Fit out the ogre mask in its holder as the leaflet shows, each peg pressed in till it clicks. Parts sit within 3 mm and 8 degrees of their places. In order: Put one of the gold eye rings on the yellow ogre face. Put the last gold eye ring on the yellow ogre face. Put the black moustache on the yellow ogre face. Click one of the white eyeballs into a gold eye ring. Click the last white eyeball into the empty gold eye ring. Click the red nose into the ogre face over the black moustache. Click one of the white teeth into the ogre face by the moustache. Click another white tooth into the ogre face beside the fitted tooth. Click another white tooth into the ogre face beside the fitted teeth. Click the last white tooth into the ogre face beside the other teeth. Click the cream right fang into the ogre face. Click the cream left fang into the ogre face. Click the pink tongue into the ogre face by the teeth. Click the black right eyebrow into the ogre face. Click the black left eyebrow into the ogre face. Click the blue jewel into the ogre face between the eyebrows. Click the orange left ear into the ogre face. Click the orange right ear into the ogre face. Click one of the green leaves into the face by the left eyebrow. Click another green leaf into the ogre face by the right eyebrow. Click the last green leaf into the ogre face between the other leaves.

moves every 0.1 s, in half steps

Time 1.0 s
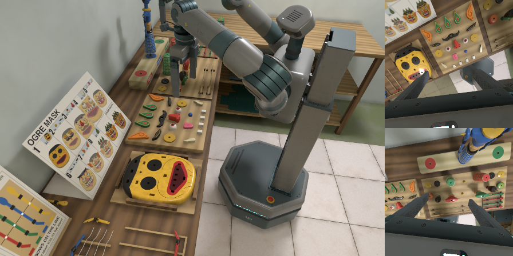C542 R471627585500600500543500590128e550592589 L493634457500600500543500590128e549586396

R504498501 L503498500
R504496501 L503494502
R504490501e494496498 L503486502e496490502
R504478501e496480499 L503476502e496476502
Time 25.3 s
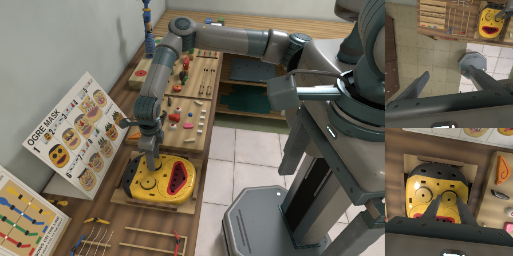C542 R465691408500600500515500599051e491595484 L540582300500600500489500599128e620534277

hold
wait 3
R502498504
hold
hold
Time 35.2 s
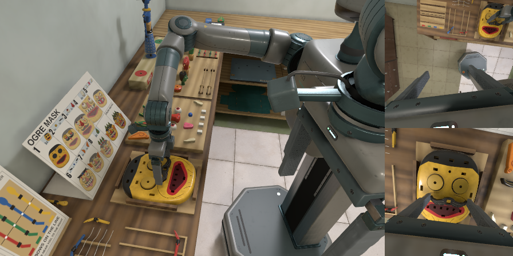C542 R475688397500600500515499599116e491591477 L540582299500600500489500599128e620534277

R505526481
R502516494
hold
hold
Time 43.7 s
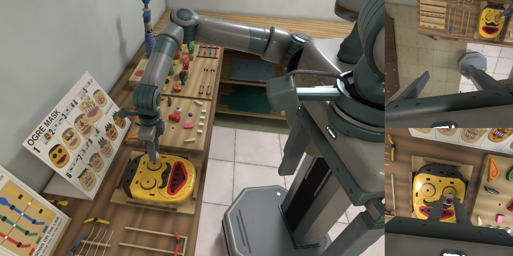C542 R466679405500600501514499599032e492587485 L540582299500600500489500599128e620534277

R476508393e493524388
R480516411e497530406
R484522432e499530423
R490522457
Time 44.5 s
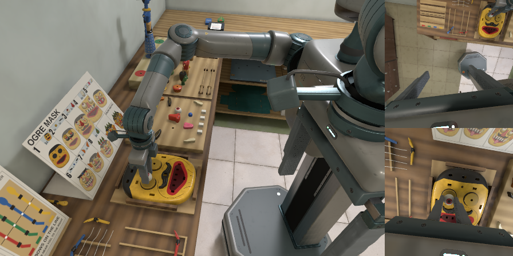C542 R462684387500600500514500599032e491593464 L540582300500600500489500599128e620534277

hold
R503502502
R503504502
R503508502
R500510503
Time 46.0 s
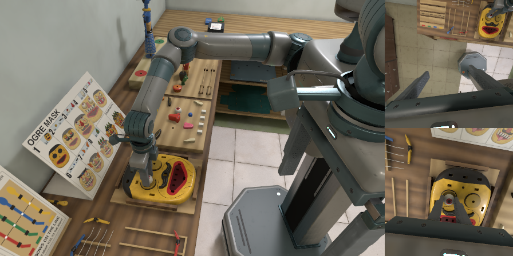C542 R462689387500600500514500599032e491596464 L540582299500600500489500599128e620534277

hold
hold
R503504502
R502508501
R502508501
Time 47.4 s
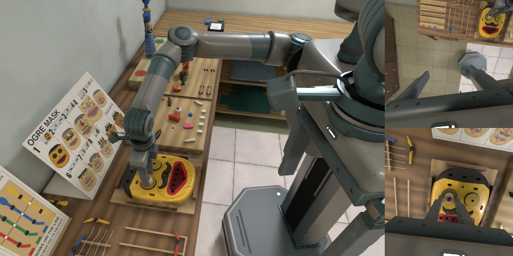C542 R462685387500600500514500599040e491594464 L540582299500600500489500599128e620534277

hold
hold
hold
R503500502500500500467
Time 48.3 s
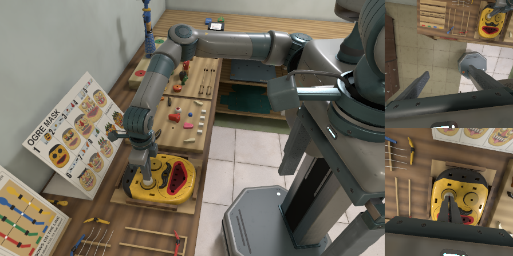C542 R462685387500600500514500599004e491594464 L540582299500600500489500599128e620534277

R500508503
R503510502
R503508502
hold
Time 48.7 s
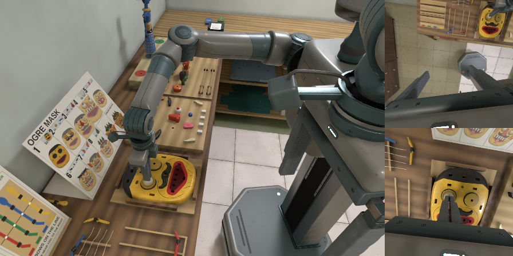C542 R462685387500600500514500599004e491594464 L540582299500600500489500599128e620534277

hold
R505524504
R505538506
R507540508
hold
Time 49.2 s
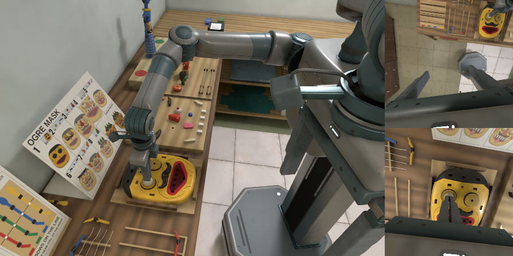C542 R462686387499600500514501599004e491595464 L541582300500600500489500599128e620534277

hold
hold
hold
R506506515
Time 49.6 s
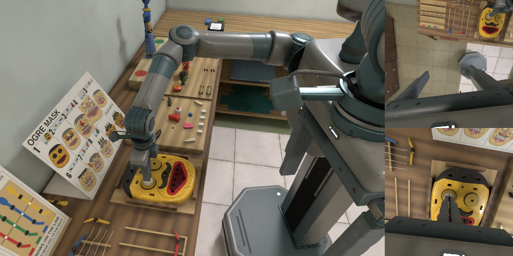C542 R462686387499600499514501599004e491595464 L541582299500600500489500599128e620534277

R508478526
R514466551e502466547
R520460576500500500506
R526468604
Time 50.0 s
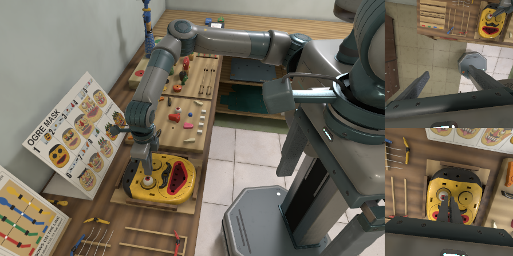C542 R463682394499600500515500599010e491591472 L539582299500600500489500599128e620534277

R530484622498500499508
R530494632
R530500634500500497508e520488624
R532500636501500498500e527486619
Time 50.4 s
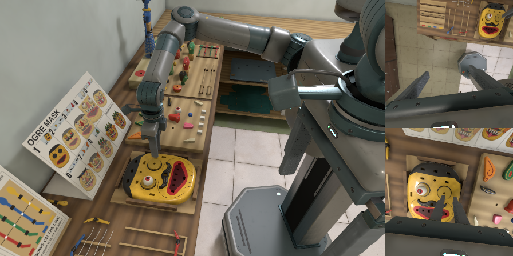C542 R467680413499600499514501599026e493587494 L540582300500600500489500599128e620534277

R532498636501500498508
R533498634
R532498636501500498508
R532498636e552498616
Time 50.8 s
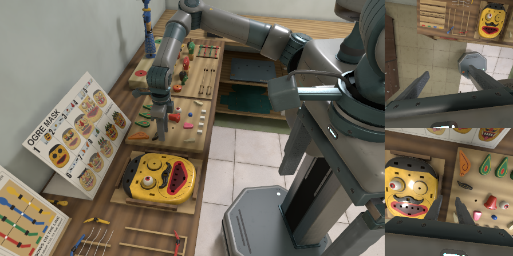C542 R472680436500600499514501599042e500586516 L540582299500600500489500599128e620534277

R530498637e559500614
R530500634e565500611
R532500636
R530500634
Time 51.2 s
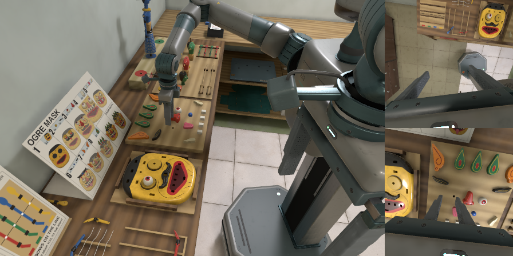C542 R476680459500600499514501599042e511586536 L540582300500600500489500599128e620534277

R531504633501500498503
R530514627e582520594
R528524618e576522579
R524534597e560524559
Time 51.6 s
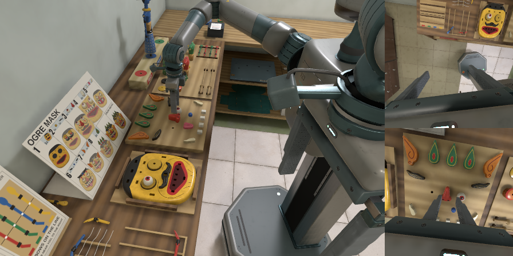C542 R482682485500600499514501599045e525589554 L540582300500600500489500599128e620534277

R518538572502500501500e544526541
R511536544e524522524
R506528522e510512510
R504516508
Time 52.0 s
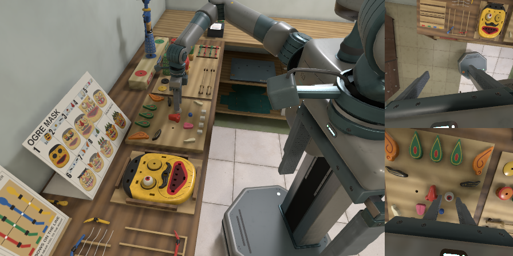C542 R484689494500600499514501599045e531593560 L540582300500600500489500599128e620534277

hold
R502500501
hold
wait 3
R501498498
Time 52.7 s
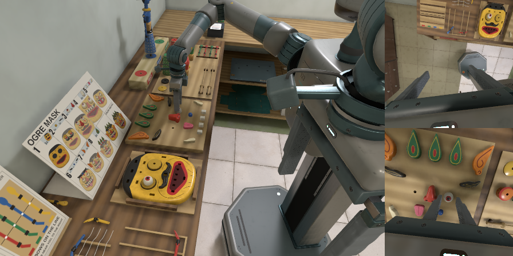C542 R484690495500600500514500599045e531593559 L540582300500600500489500599128e620534277

hold
hold
hold
R503506500
R503516500
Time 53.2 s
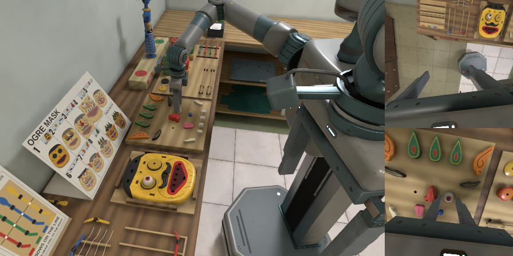C542 R484690495500600500514500599045e531593559 L540582300500600500489500599128e620534277

R503524500
R503526500500500500494
R500522500
R500516500
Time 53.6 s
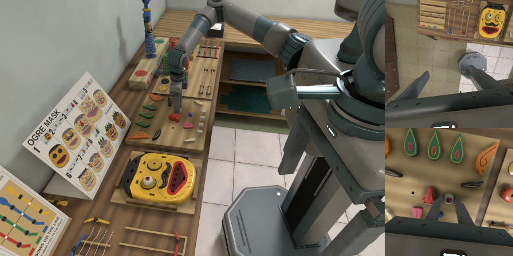C542 R484694494500600500514500599039e530595559 L540582300500600500489500599128e620534277

R502510501
hold
hold
R503498500500500500495
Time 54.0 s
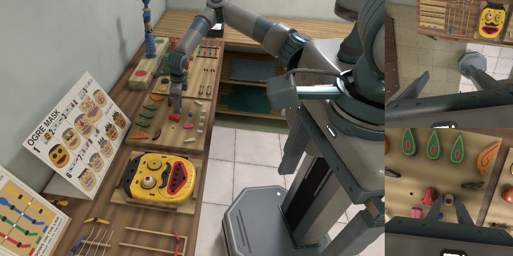C542 R484696495500600500514500599039e530596559 L540582300500600500489500599128e620534277

hold
hold
hold
R500498500500500500466
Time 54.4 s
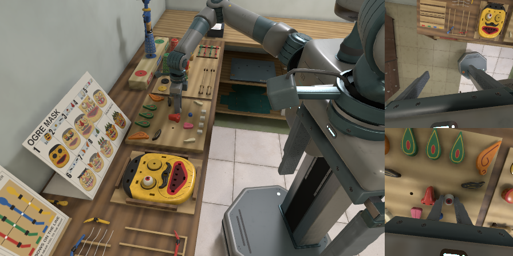C542 R484696495500600500514500599034e530596559 L540582300500600500489500599128e620534277

hold
hold
hold
R503488500
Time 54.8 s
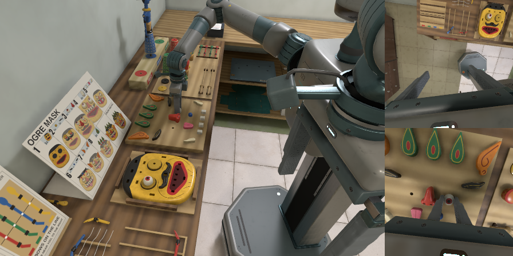C542 R484696494500600500514500599032e530596558 L540582300500600500489500599128e620534277

R503474500
R501452493
R496438482
R490432451e470464470
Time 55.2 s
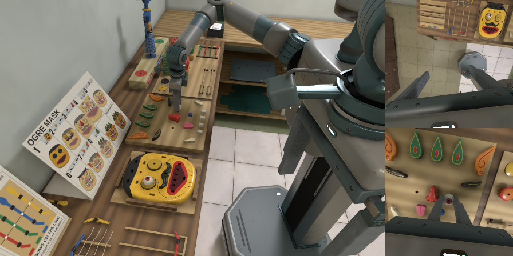C542 R483689493500600500514500599032e530594559 L540582300500600500489500599128e620534277

R482434418e444458444
R478450392e426460425
R474464376e415468407
R472480370e414478398
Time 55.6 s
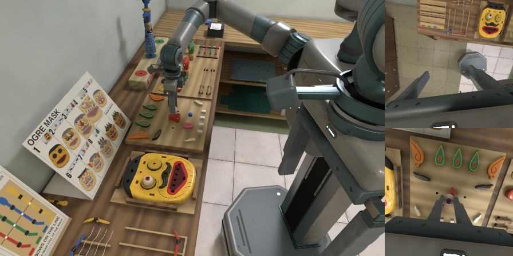C542 R479680474500600501514499599032e520587547 L540582300500600500489500599128e620534277

R472490367e416486392
R472496367e422494389
R471498364e427498382
R472500367e435498381
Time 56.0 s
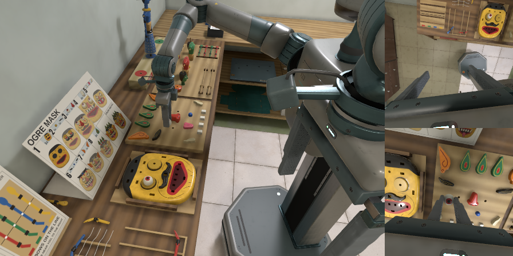C542 R474679451501600501514499599032e506584528 L540582300500600500489500599128e620534277

R470498366
R472498367
R472498367
R472502372
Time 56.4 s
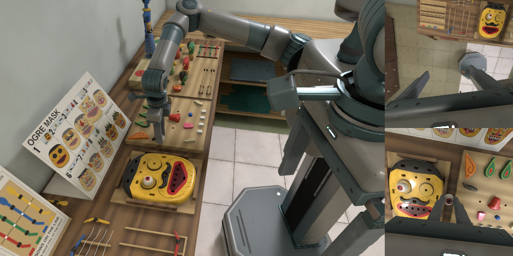C542 R469679427501600501514499599032e496585506 L540582299500600500489500599128e620534277

R475506382
R478514402e478518402
R483520424
R490522451
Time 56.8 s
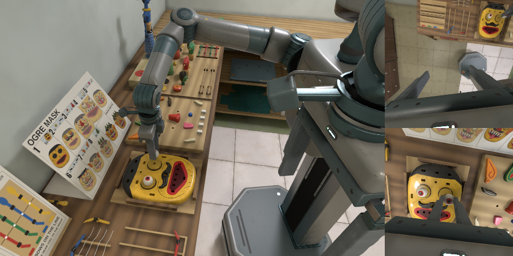C542 R465682410501600501514499599032e492588488 L540582299500600500489500599128e620534277

R497522475
R500514490499502502500
hold
hold
hold
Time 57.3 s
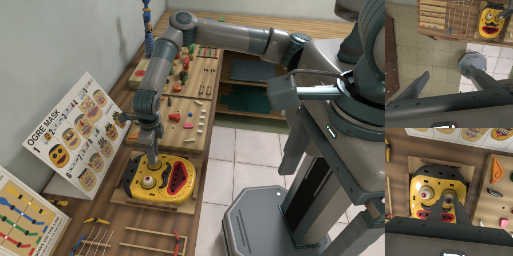C542 R465684408500600500515500599032e491590484 L540582299500600500489500599128e620534277

hold
hold
R502498504
hold
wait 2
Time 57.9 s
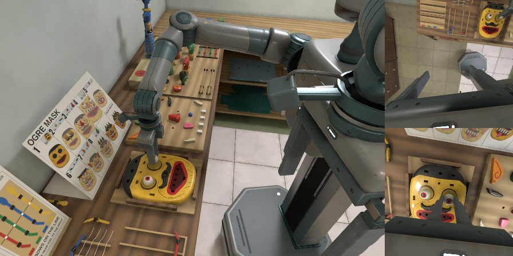C542 R465684408500600500515500599032e491590485 L540582299500600500489500599128e620534277

R502500504
R504504505
R504510505
R505510504
R503508502
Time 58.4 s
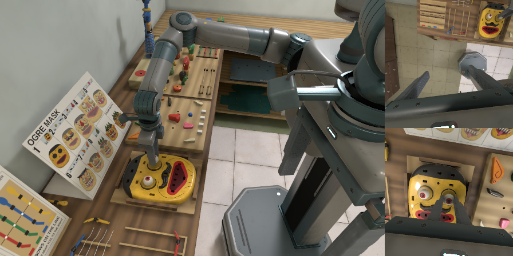C542 R465686409500600500515500599032e491591485 L540582299500600500489500599128e620534277

hold
hold
hold
R502500501
R502504501
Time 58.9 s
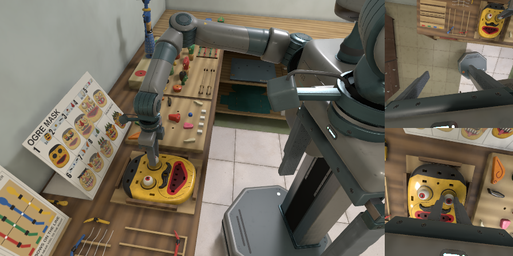C542 R465687408500600500515500599032e491591485 L540582299500600500489500599128e620534277

R502508501
R502510501
hold
hold
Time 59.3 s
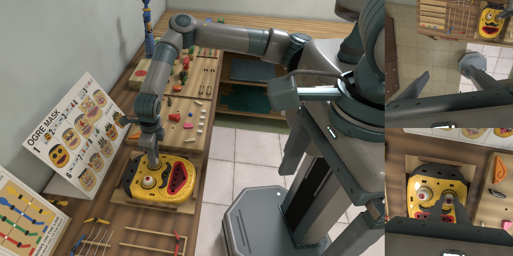C542 R465688408500600500515500599032e491592485 L540582299500600500489500599128e620534277

hold
hold
R503504502
R503508502
R503508502
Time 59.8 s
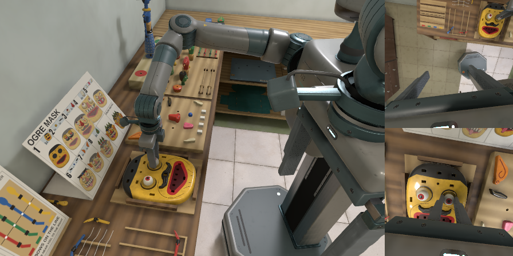C542 R465689408500600500515500599032e491593485 L540582299500600500489500599128e620534277

R502506501500500500510
R502502501500500500508
hold
hold
R500494503
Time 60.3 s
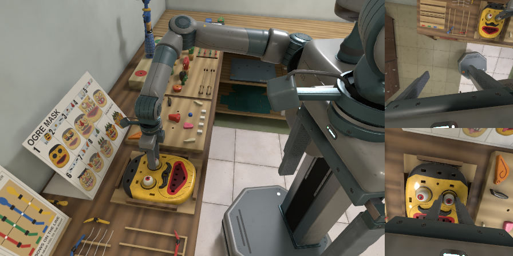C542 R465690408500600500515500599040e491593484 L540582299500600500489500599128e620534277

R500480503
R500464503
R503464502
R503474502
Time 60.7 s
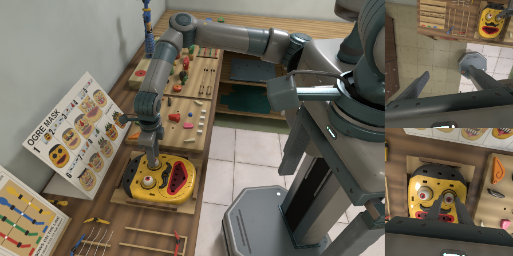C542 R465686408499600500515500599040e491591485 L540582299500600500489500599128e620534277

R503490502
hold
R500500503
R502500501500500500467
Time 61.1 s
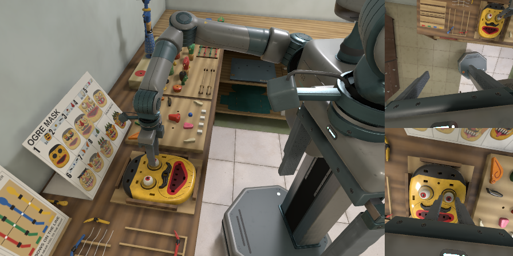C542 R465685408500600500515500599040e491590485 L540582299500600500489500599128e620534277

hold
R502498501
hold
hold
R500504503
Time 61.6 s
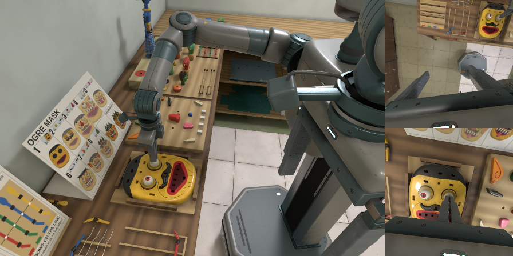C542 R465685408500600500515500599004e491590485 L540582299500600500489500599128e620534277

R502510504
R504526505
R506536505
R508538506
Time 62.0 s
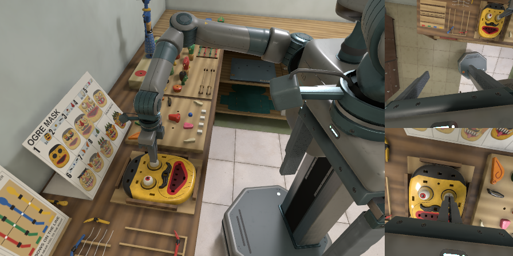C542 R465686408499600500515501599004e491591485 L541582300500600500489500599128e620534277

hold
hold
hold
hold
R509506515e501500506
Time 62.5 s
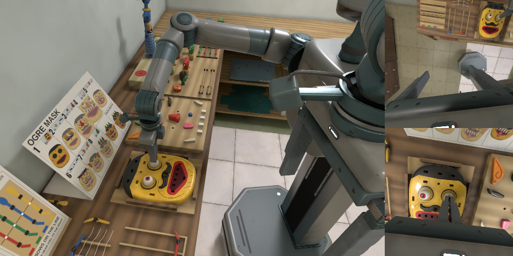C542 R465686408498600499515501599004e491592485 L541582299500600500489500599128e620534277

R510478526501500496504e505480519
R516466551
R522458576501500498516
R531468600
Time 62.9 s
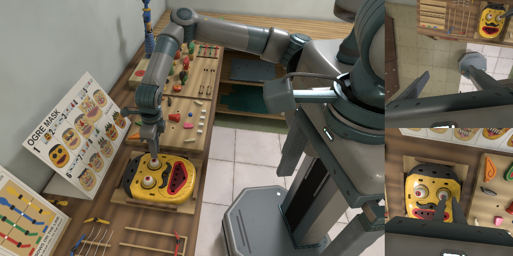C542 R466682415500600500515500599021e493588492 L540582299500600500489500599128e620534277

R538484618500498500516
R538496628e537490619
R538500631500500500516e544492620
R537500632e549494616
